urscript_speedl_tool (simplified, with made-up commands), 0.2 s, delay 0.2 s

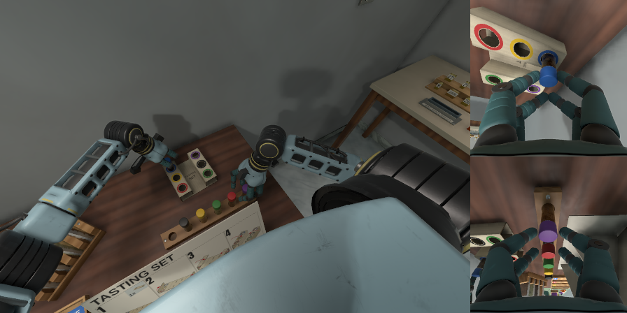R 23 587 246, -30 94 -17, 50 0 -87, 32, tips 19 -24 131, 19 24 131, -19 24 131, -19 -24 131. L -238 589 372, 18 94 28, -84 0 55, 21, tips 19 18 131, 19 -19 131, -19 -7 127, -19 7 127. Base. Camera 1473, 0 84 54, 100 0 0

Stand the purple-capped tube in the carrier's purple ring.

right: speedl(in_tool([-0.005, 0.002, -0.013, 0.00, 0.00, 0.00]), a=5)
right: rq_move(210)
right: set_thumb([0.000, 0.009, 0.000])
right: set_index([0.000, -0.007, 0.000])
right: set_middle([0.000, -0.005, 0.000])
right: set_ring([0.000, 0.008, 0.000])
left: speedl(in_tool([-0.018, -0.023, -0.072, 0.02, 0.00, 0.04]), a=5)
left: rq_move(184)
left: set_thumb([0.000, 0.019, 0.000])
left: set_index([0.000, -0.022, 0.001])
left: set_middle([0.000, -0.029, 0.004])
left: set_ring([0.000, 0.032, 0.002])
set_base([0.000, 0.000, 0.00])
